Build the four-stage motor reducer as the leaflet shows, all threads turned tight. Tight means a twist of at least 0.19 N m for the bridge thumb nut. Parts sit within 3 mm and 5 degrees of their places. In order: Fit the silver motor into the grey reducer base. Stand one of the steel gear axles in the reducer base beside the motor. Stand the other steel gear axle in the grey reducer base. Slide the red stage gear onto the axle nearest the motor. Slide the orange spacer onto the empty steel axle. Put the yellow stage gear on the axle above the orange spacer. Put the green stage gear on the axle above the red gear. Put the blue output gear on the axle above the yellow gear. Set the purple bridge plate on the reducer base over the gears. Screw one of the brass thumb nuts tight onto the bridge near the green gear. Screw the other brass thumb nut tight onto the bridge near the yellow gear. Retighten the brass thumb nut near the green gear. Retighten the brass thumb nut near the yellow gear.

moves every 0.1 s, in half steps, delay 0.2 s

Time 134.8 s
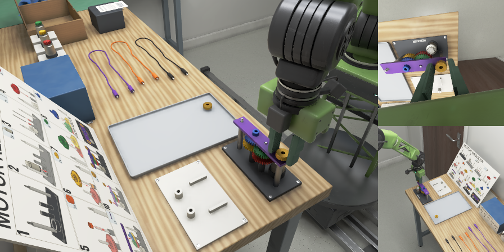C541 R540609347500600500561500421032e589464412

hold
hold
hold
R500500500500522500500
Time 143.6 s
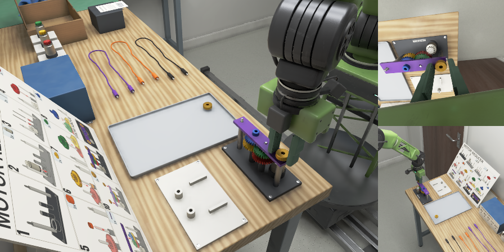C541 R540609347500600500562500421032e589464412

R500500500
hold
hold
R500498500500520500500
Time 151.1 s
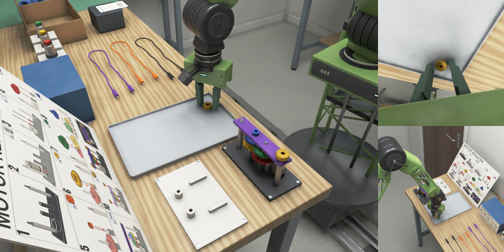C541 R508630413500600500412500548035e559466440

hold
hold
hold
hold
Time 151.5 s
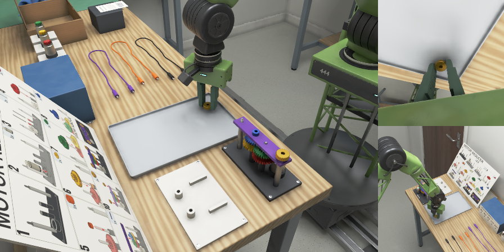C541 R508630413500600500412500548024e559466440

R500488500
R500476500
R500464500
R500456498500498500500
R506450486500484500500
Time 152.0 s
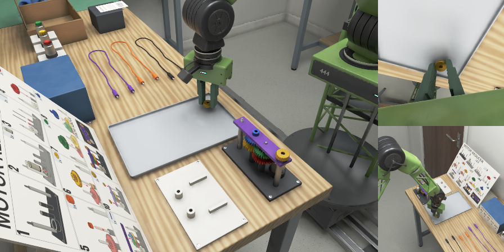C541 R508628413500600500412500548023e561465441

R511450472500470500500
R517456460500466500500
R521460454500464500500
R521464448500464500500
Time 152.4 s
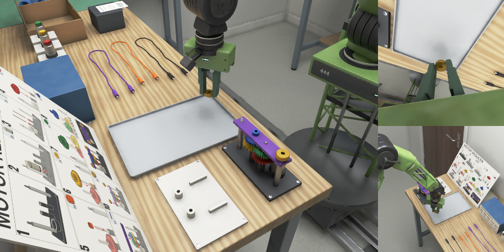C541 R509617410500600500407500538023e569460443

R523468447500464500500
R523472445500464500500
R523472445500464500500
R523476443500464500500
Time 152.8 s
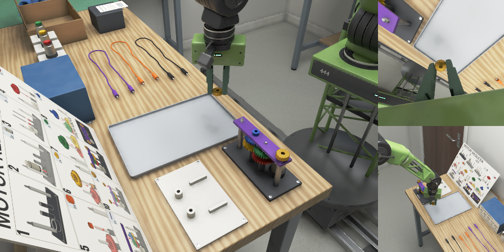C541 R514609399500600500401500511023e576457440

R525478443500464500500
R525482443498464500500
R525488443500466498500
R523500445500466500500
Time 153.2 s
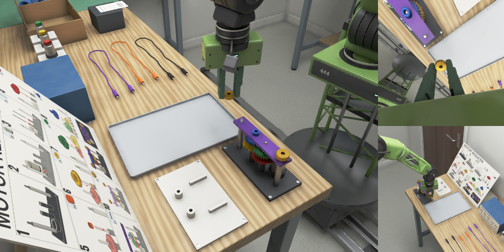C541 R519603387499600500401500484023e582456436

R519514450500466500500
R511518472498478500500
R504518492
hold
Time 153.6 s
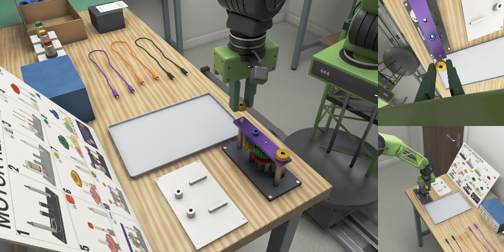C541 R524603375500600500409500458023e584457430

R500504498
hold
R500500500
hold
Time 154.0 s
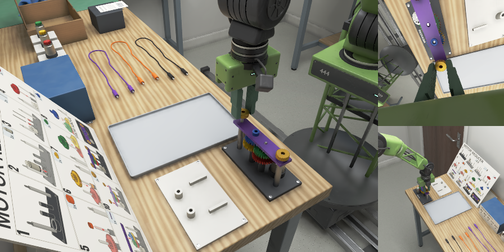C541 R525606374500600499410499456023e583458428

R500502500
R500506500
R500508500
R500508500
R498508500
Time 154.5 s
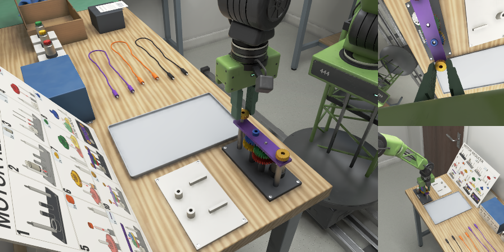C541 R525606374500600499410500456023e583459428

R498508500
R500506500
R500500500
hold
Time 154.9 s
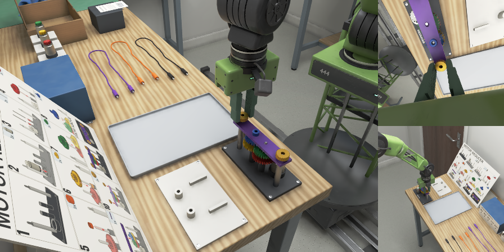C541 R524608374500600500410500456023e582459427

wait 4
R502500500500534500500
R502500498500568500500
R502500498500580500500
R500500498500580500500
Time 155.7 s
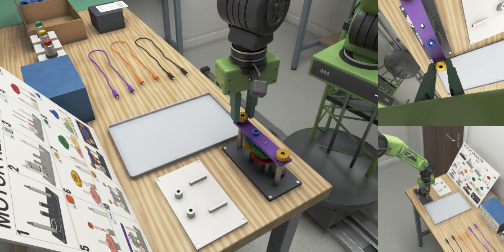C541 R524608374500600500406500465023e582459427

R500500498500580500500
R500500498500580500500
R500500498500580500500
R500500498498580500500
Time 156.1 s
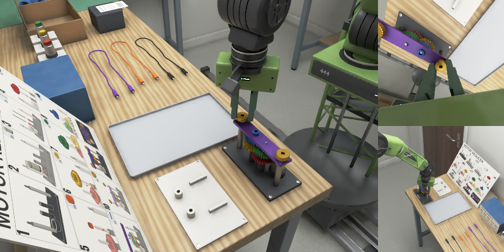C541 R525608374500600500405500531023e582459427

R500500498498582500500
R500500498500582500500
R500500498500580500500
R500500498498580500500
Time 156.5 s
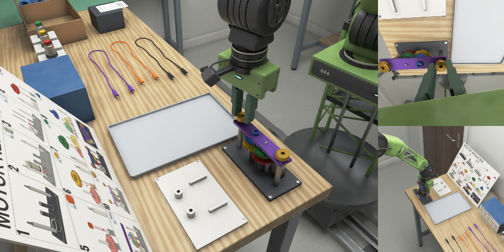C541 R525608374500600500434500575023e582459427

R498500500498580500500
R498500500500580500500
R498500500500580500500
R500500500500580500500
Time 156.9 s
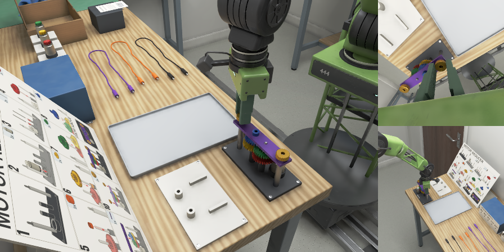C541 R525608374500600500489500599023e582459427

R500500500500580500500
R498500500500580500500
R498500500500580500500
R498500500500580500500
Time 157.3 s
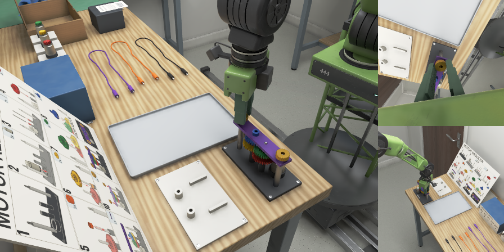C541 R525608374500600500554500584023e582459427

R500502502500580500500
R500502502500580500500
R500502502500580500500
R500502502500580500500
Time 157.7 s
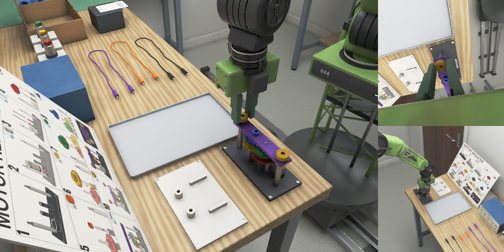C541 R525608374500600500592500538023e582459427

R500502502500578500500
R500502502500578500500
R500502502502580500500
R500502502502562500510
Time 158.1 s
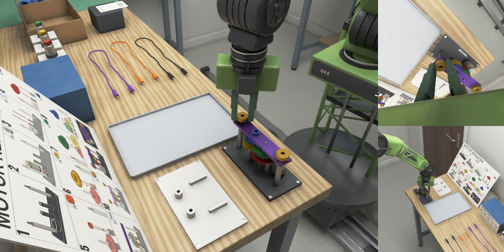C541 R524608374500600499598500479023e582459427

R502502502500530500509
hold
hold
R500500500500482500500
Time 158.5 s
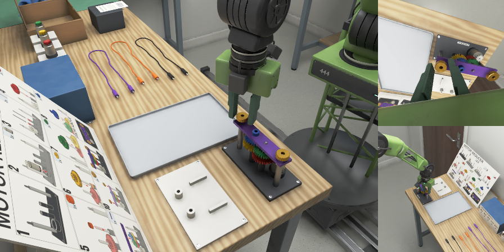C541 R524608374500600500584500446033e582460427

R500500500500448500500
R500500500500426500500
R500500500500420500500
R500500500500420500500
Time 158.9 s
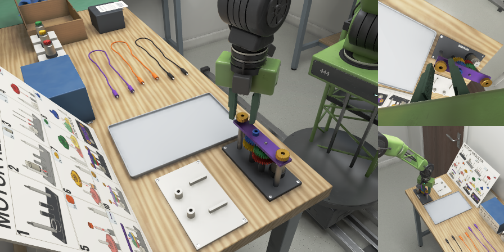C541 R525608374500600500592500462032e582459427

R500500500500420500500
R500500500500418500500
R500500500500418500500
R500500500500420500500
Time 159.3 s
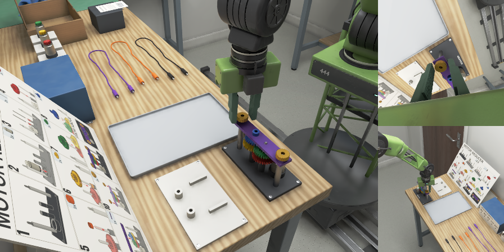C541 R525608374500600500596500529032e582459427

R500500500500420500500
R500500500500418500500
R498500500500418500500
R498500500500420500500
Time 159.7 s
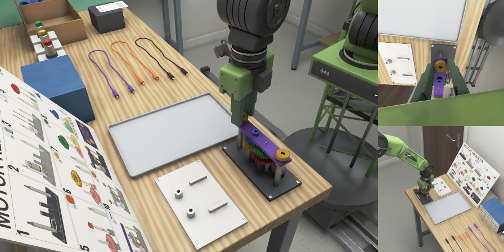C541 R525608374500600500561500579032e582460427

R500500500500420500500
R502500500500420502500
R500500500500420502500
R500498500500418500500
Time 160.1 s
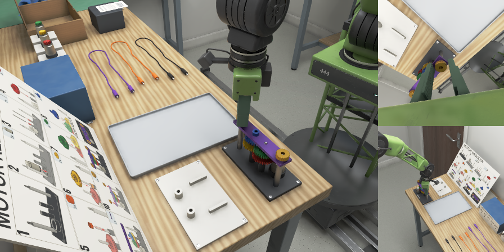C541 R524608374500600500512500599032e582460427

R500500500500418500500
R500500500500420500500
R500500500502420500500
R500500500502420500500
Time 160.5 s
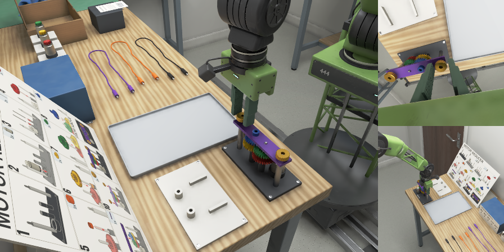C541 R525608374500600499446500584032e582459427

R500500500500420500500
R500500500500418500500
R500500500500418500500
R500500498500420500500
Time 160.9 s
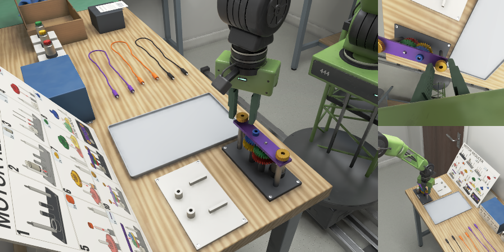C541 R524608374500600500407500538032e582460427

R500500500500420500500
R500500500500420500500
R500500500500420500500
R500500500500418500500
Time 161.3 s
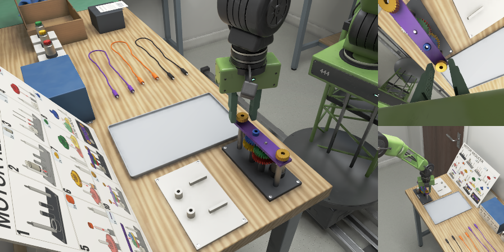C541 R525608374500600500403500477032e582460427

R500500500500418500500
R500500500500420500500
R500500500500420500500
R500500500500420500500
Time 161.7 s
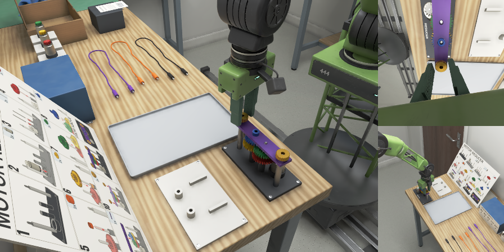C541 R525608374500600500434500425032e582460427

R500500500500420500500
R500500500500418500500
R500500500500418500500
R500500500500420500500
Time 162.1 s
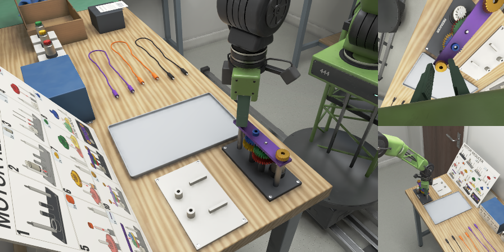C541 R525608374500600500488500401032e582460427

R500500500500426500500
R500500500500454500500
R500500500500484500500
hold
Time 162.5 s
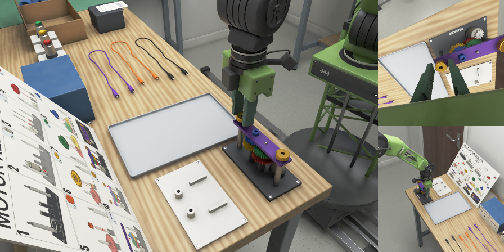C541 R525608374500600500539500408032e582460427

hold
R500500500500500500468
hold
hold
hold
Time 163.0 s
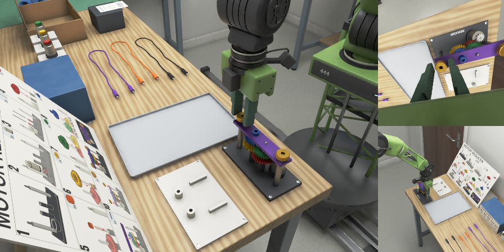C541 R525608374500600500546500411032e582460427

hold
hold
R500500500500518500500
R500498500500552500500
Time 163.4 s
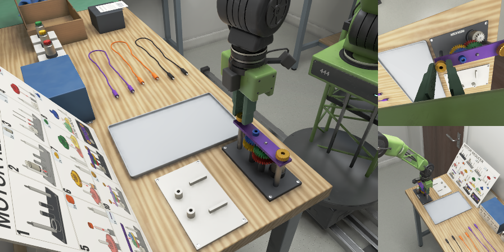C541 R525608374500600500546500411023e582460427

R500498500500574500500
R500498500500580500500
R500498500500580500500
R500498500500580500500
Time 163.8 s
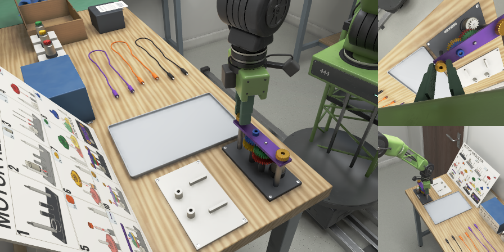C541 R525608374500600500507500400023e582460427

R500498500500580500500
R500498500500582500500
R500498500500582500500
R500498500500580500500
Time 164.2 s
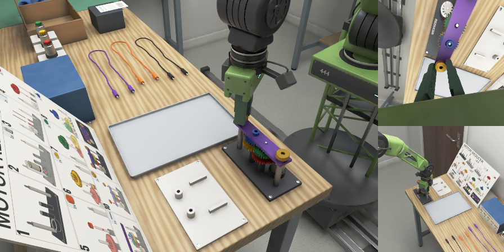C541 R525608374500600500449500414023e582460427

R500498500500580500500
R500498500500580500500
R500498500500580500500
R500498500500582500500
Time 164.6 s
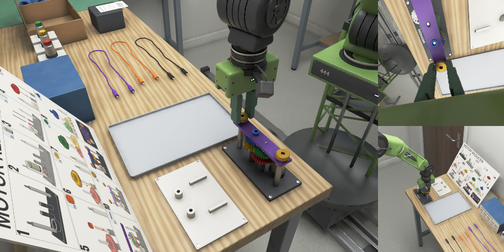C541 R524608374500600500412500453023e582460427

R500498500500582500500
R500500500500580500500
R500500500500580500500
R500500500500582500500
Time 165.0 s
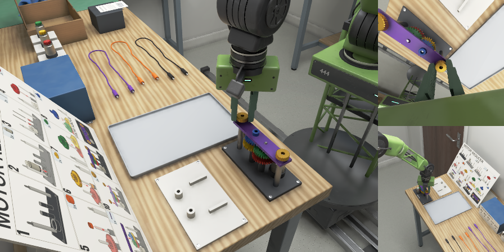C541 R524608374500600500401500512023e582460427

R500500500500582500500
R500500500500580500500
R500500500500580500500
R500500500500580500500
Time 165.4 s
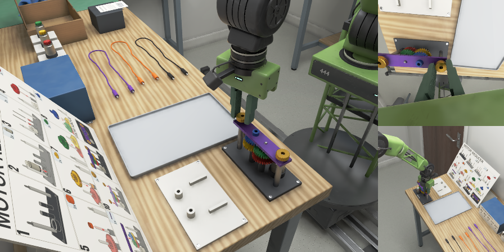C541 R524608374500600500426500567023e582460427

R500500500500580500500
R502500500500582500500
R502500500500582500500
R502500500500580500500
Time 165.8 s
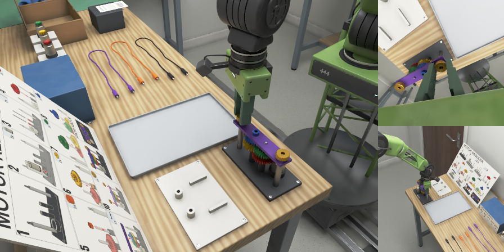C541 R524609374500600500477500597023e582460427

R500500500500580500500
R500500500500580500500
R500500500500582500500
R502500500500582500500
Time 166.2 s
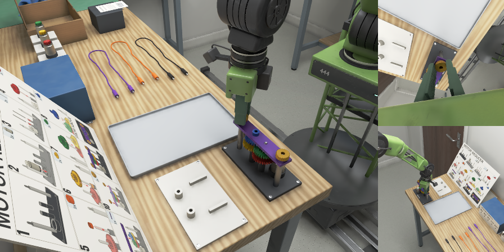C541 R524609374500600500545500589023e582460427

R502500500500580500500
R500500500500580500500
R500500500500580500500
R500500500498580500500
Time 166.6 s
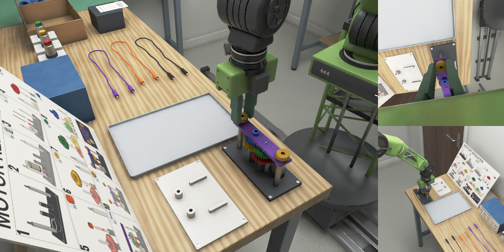C541 R524609374500600500588500547023e582460427

R500500500498582500500
R500500500500582500500
R500500500500580500500
R500500500500574500510
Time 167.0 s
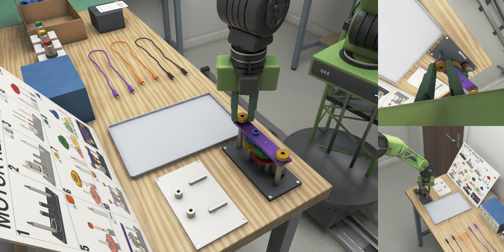C541 R524609374500600500599500488023e582460427

R500500500500548500509
hold
hold
R500500500500494500500
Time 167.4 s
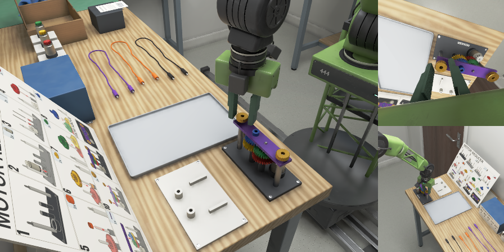C541 R524609374500600500585500447033e582460427

R500500500500466500500
R500500500500434500500
R500500500500420500500
R500500500500420500500
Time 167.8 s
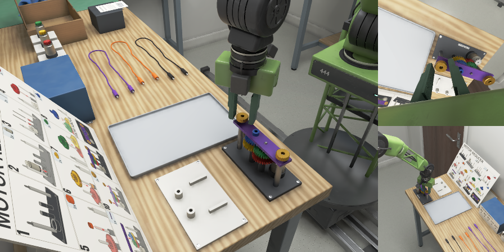C541 R524609374500600500593500462032e582460427

R500500500500420500500
R500500500500420500500
R500500500500420500500
R500500500500418500500
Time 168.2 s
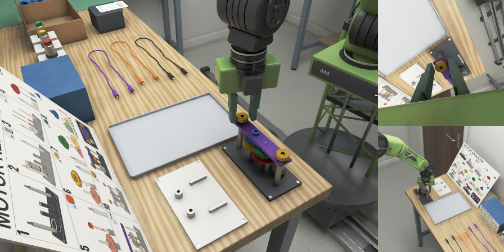C541 R524609374500600500599500515032e582460427

R500500500500418500500
R500500500500420500500
R500500500500420500500
R500500500500418500500
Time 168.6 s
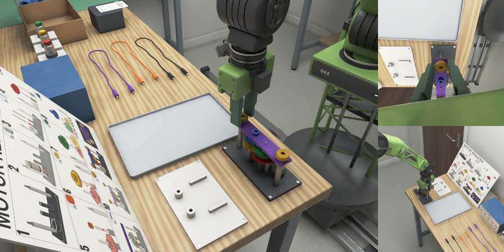C541 R525609374500600500567500575032e582460427

R500500500500418502500
R500500498500420502500
R500500500500420500500
R500500500500420500500
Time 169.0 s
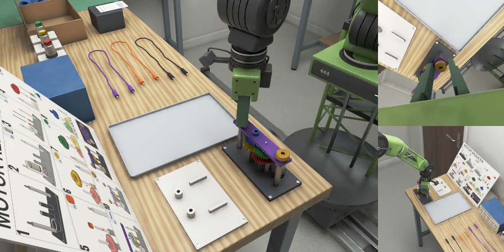C541 R524609374499600500511500599032e582460427

R500500500500420500500
R500500500502420500500
R500500500502418500500
R500500500500418500500
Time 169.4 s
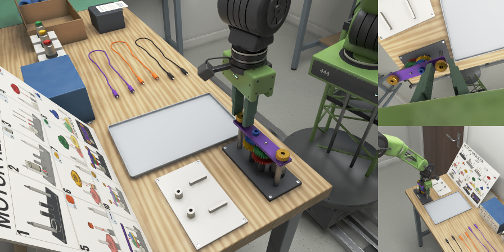C541 R524609374500600500452500588032e582460427

R500500500500420500500
R500500500500420500500
R500498500500420500500
R500500500500420500500
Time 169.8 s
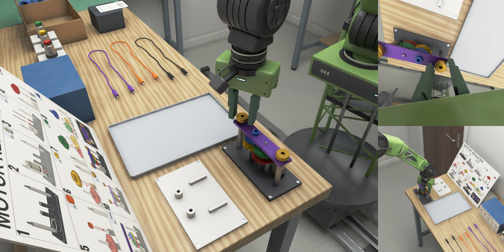C541 R524609374500600500410500544032e582460427

R500500500500418500500
R500500500500418500500
R500500500500420500500
R500500500500420500500
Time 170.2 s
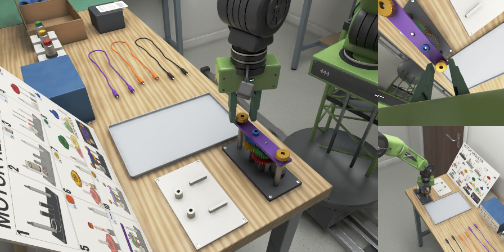C541 R524609374500600500401500484032e582460427

R500500500500420500500
R500500500500420500500
R500500500500418500500
R500500500500418500500
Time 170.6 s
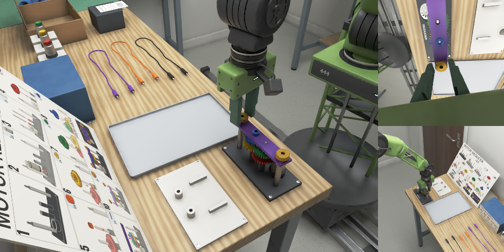C541 R524609374500600500428500430032e582460427

R500500500500420500500
R500500500500420500500
R500500500500420500500
R500500500500418500500
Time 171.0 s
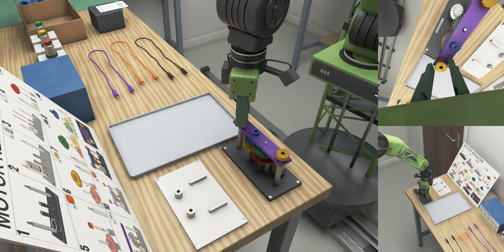C541 R524609374500600500482500402032e582460427

R500500500500418500500
R500500500500438502500
R500500500500470500500
hold
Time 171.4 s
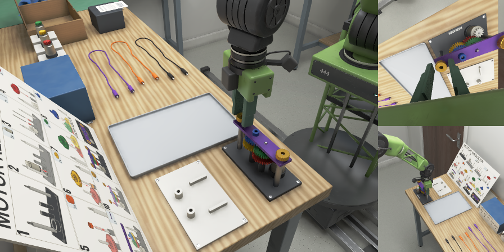C541 R524608374500600500540500409032e582460427

hold
hold
R500500500500502500468
hold
hold
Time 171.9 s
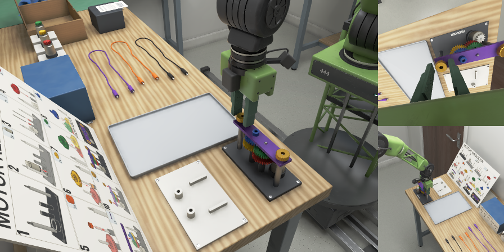C541 R525609374500600500547500412032e582460427

hold
R500500500500518500500
R500500500500550500500
R500500500500574500500
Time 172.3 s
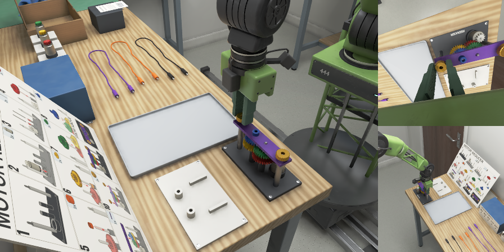C541 R525609374500600500546500411024e582460427

R500500500500580500500
R500500500500580500500
R500500500500582502500
R500500500500582502500
